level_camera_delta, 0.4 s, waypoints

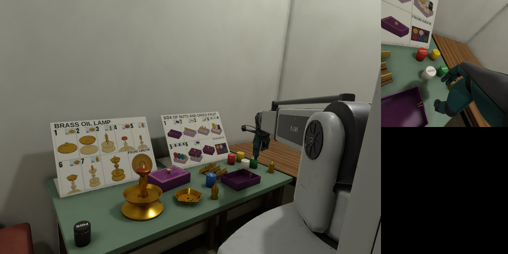R 347 376 1093, -1 100 -1, 28 1 96, 47, tips 15 17 122, 24 78 123, 6 78 123, -9 31 79, -18 32 71. Base. Camera 493, 1 22 97, 100 -6 0

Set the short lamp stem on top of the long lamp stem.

R616518578500510499501t500499500i500501500m500500500r500500499l501500500 B500500500
